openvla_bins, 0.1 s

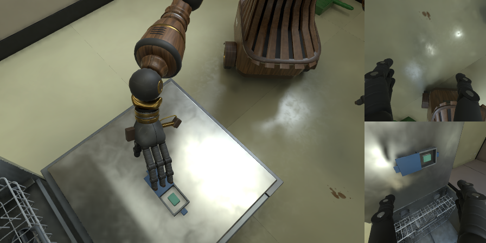R -92 122 660, -4 89 46, 57 40 -72, 126, tips 0 -75 145, 23 74 147, 0 74 147, -23 74 147. L 646 -61 760, 2 46 89, -100 -5 5, 126, tips 0 76 145, 23 -74 147, 0 -74 147, -23 -74 147. Camera 816, -2 -46 -89

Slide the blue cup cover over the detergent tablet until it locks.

128 132 135 128 128 128 255 128 128 128 128 128 128 128 128 128 128 128 128 128 131 135 128 128 128 255 128 128 128 128 128 128 128 128 128 128 128 128
